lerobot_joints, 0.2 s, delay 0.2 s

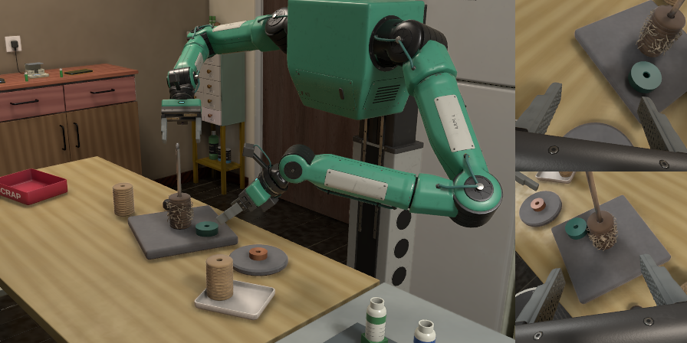R joints 42 79 -64 132 -101 31 -13, 459 -226 222, 39 66 -64, 86 -51 0, 81. L joints 19 45 -42 120 -131 49 -4, 516 115 130, 45 -62 -64, -81 -59 1, 82. Torso joints 732. Base. Camera 1205 1215 659, -54 -78 -32, -82 57 0
{"right_j1.pos": 41.8, "right_j2.pos": 78.8, "right_j3.pos": -63.6, "right_j4.pos": 131.8, "right_j5.pos": -100.7, "right_j6.pos": 30.8, "right_j7.pos": -12.6, "right_grip.pos": 74, "left_j1.pos": 18.5, "left_j2.pos": 44.6, "left_j3.pos": -41.8, "left_j4.pos": 120.4, "left_j5.pos": -130.6, "left_j6.pos": 49.4, "left_j7.pos": -4.0, "left_grip.pos": 75, "t1.pos": 732.1, "forward.pos": 0.0, "left.pos": 0.0, "turn_left.pos": 0.0}

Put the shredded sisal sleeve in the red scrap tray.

{"right_j1.pos": 41.8, "right_j2.pos": 66.5, "right_j3.pos": -67.4, "right_j4.pos": 125.8, "right_j5.pos": -115.0, "right_j6.pos": 32.6, "right_j7.pos": -3.3, "right_grip.pos": 74, "left_j1.pos": 14.9, "left_j2.pos": 50.6, "left_j3.pos": -34.3, "left_j4.pos": 116.9, "left_j5.pos": -129.8, "left_j6.pos": 45.2, "left_j7.pos": 0.5, "left_grip.pos": 75, "t1.pos": 731.4, "forward.pos": 0.0, "left.pos": -0.1, "turn_left.pos": 0.0}
